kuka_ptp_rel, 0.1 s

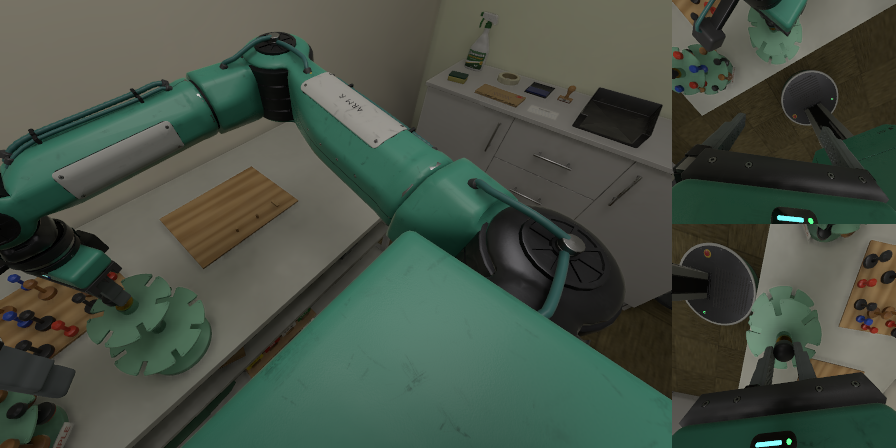R joints 97 11 -95 99 96 -85 -30, 506 65 262, 0 1 -100, 88 47 0, 28. L joints 108 38 -72 133 -59 100 -118, 336 124 430, 0 0 -100, -61 -79 0, 110. Torso joints 697. Base. Camera 109 -53 682, 44 -45 -78, -71 -70 0

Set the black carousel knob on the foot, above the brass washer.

R: GRIP(22.5)
